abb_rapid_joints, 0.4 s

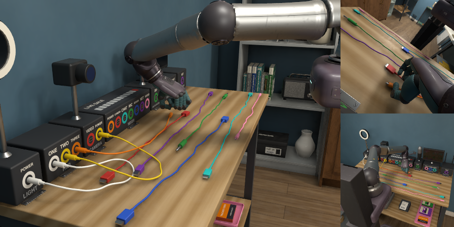R joints -25 91 -68 54 49 98 151, 570 -73 822, 3 -19 -98, -99 -15 0, 12, tips 17 28 107, 17 66 108, 7 44 74, -9 40 65, -22 39 59. Torso joints 726. Base. Camera 184 998 1196, 33 -89 -32, -94 -35 0
MoveAbsJ [-25.0,91.3,-68.2,53.9,49.3,97.8,150.8], vmax, fine, tool0;
g_MoveTo 11.8;
Set_thumb [16.9,28.0,106.5];
Set_index [17.4,66.0,107.5];
Set_middle [6.6,43.6,74.3];
Set_ring [-9.5,40.3,65.4];
Set_little [-21.7,39.5,59.2];
Set_torso [726.0];
Set_base [0.0,0.0,0.0];

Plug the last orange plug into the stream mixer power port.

MoveAbsJ [-26.6,91.2,-68.0,52.0,48.3,97.4,150.1], vmax, fine, tool0;
g_MoveTo 12.0;
Set_thumb [16.9,27.8,106.6];
Set_index [16.9,65.9,107.4];
Set_middle [6.6,43.6,74.5];
Set_ring [-9.5,40.4,64.9];
Set_little [-21.3,38.9,59.1];
Set_base [0.0,0.2,0.0];
